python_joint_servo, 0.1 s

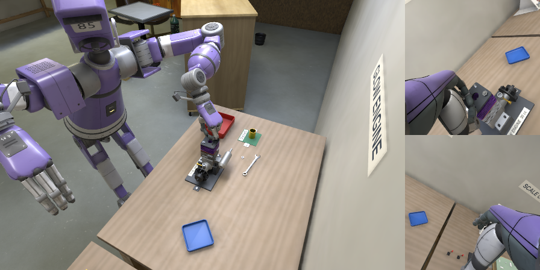R joints 28 112 22 105 105 -72 23, 447 -381 385, 0 0 -100, 100 0 0, 96, tips 15 -12 123, 21 106 124, 4 106 125, -13 107 122. L joints 130 53 -108 128 58 -65 74, 472 126 158, -1 -1 -100, -98 19 1, 0, tips 18 -36 106, 19 -57 108, 6 -44 63, -10 -43 56. Torso joints 441. Base. Camera 876 -426 796, -46 58 -68, 79 61 -1
right.servo_j([0.492, 1.957, 0.376, 1.829, 1.828, -1.260, 0.400])
right.gripper.move(0.096)
right.move_thumb(0.015, -0.012, 0.123)
right.move_index(0.021, 0.106, 0.124)
right.move_middle(0.004, 0.106, 0.125)
right.move_ring(-0.013, 0.107, 0.122)
left.servo_j([2.272, 0.929, -1.885, 2.242, 1.020, -1.141, 1.291])
left.gripper.move(0.000)
left.move_thumb(0.018, -0.036, 0.106)
left.move_index(0.019, -0.057, 0.108)
left.move_middle(0.006, -0.044, 0.063)
left.move_ring(-0.010, -0.043, 0.056)
torso.move(0.441)
base.move(0.000, 0.000, 0.000)

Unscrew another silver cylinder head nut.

right.servo_j([0.485, 1.956, 0.373, 1.831, 1.825, -1.254, 0.401])
left.servo_j([2.244, 0.752, -1.865, 2.228, 1.005, -1.513, 1.841])
left.move_thumb(0.019, -0.044, 0.102)
left.move_index(0.021, -0.048, 0.102)
left.move_ring(-0.010, -0.042, 0.057)
torso.move(0.443)
